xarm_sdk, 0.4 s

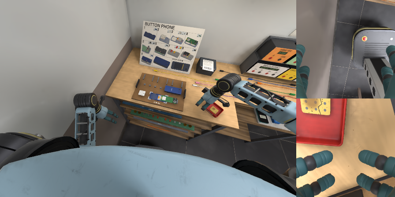R 445 -294 883, 5 6 -100, -78 63 0, 30, tips 19 -23 109, 19 23 109, -19 23 109, -19 -23 109. L 289 292 853, 0 0 -100, 0 -100 0, 112, tips 19 66 131, 19 -66 131, -19 -66 131, -19 66 131. Base. Camera 119 7 1440, 50 6 -86, 12 -99 0
right.set_servo_cartesian([444.8, -293.8, 883.5, -180.0, 4.4, -128.7])
right.set_gripper_position(226)
right.move_thumb(18.6, -22.6, 108.8)
right.move_index(18.6, 23.2, 109.4)
right.move_middle(-18.6, 22.5, 108.8)
right.move_ring(-18.6, -22.6, 108.6)
left.set_servo_cartesian([289.3, 291.8, 853.3, -179.9, 0.1, 0.0])
left.set_gripper_position(850)
left.move_thumb(18.6, 66.1, 131.0)
left.move_index(18.6, -66.1, 131.0)
left.move_middle(-18.6, -66.1, 131.0)
left.move_ring(-18.6, 66.1, 131.0)
base.move(0.0, 0.0, 0.0)

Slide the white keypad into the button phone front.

right.set_servo_cartesian([457.4, -176.1, 886.6, -180.0, 5.1, -118.2])
right.set_gripper_position(225)
right.move_thumb(18.6, -22.6, 108.9)
right.move_index(18.6, 22.9, 109.3)
right.move_middle(-18.6, 22.2, 108.4)
right.move_ring(-18.6, -23.0, 108.7)
left.set_servo_cartesian([289.0, 292.1, 853.1, -180.0, 0.1, 0.0])
